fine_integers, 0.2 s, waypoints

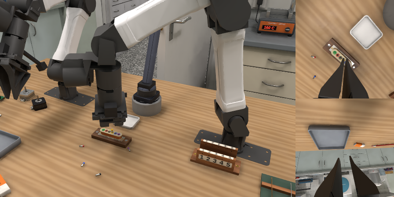R 292 -260 128, 63 21 -75, -35 94 -3, 21. L 183 -13 68, -10 -10 -99, -60 80 -2, 5. Camera 640 344 457, -77 -41 -50, -47 88 0
29155,-26006,12786,-4491,23761,1241,2100,18268,-1286,6789,9576,-28530,902,451

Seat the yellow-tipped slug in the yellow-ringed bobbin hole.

29160,-26008,12804,-4459,23751,1246,2101,18501,-891,6386,10138,-29248,696,0
